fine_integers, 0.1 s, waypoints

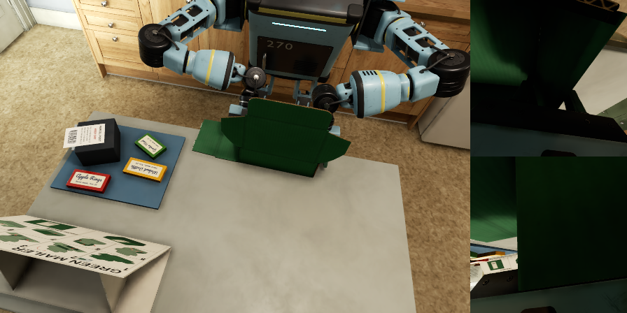R 501 -110 928, 72 0 -69, 0 100 0, 2. L 504 122 916, 33 11 -94, 4 99 13, 54. Base. Camera 1117 -38 1714, -58 -9 -81, -20 98 3
50131,-11005,92826,-10,23363,-40,210,50449,12206,91586,830,28023,1670,5384,0,0,0

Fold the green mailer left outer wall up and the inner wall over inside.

50251,-11521,92253,56,23198,-329,0,50580,14470,91661,837,27994,1695,5209,12,-39,0
